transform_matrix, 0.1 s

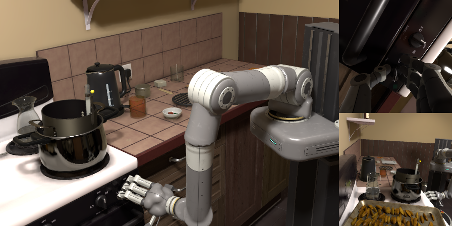R 603 -86 829, 60 -79 -9, 44 24 87, 22, tips 0 -24 176, 30 21 178, 0 21 178, -30 22 178. Base. Camera 776 1063 1575, -26 -89 -37, -96 29 -5
matrix: 0.664 0.440 0.604 0.603 0.563 0.238 -0.792 -0.086 -0.492 0.866 -0.089 0.829; gripper: 0.022; thumb: 0.000 -0.024 0.176; index: 0.030 0.021 0.178; middle: 0.000 0.021 0.178; ring: -0.030 0.022 0.178
base: 0.000 0.000 0.000

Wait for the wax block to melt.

matrix: 0.664 0.440 0.605 0.603 0.563 0.238 -0.792 -0.086 -0.492 0.866 -0.089 0.829; thumb: 0.000 -0.023 0.176
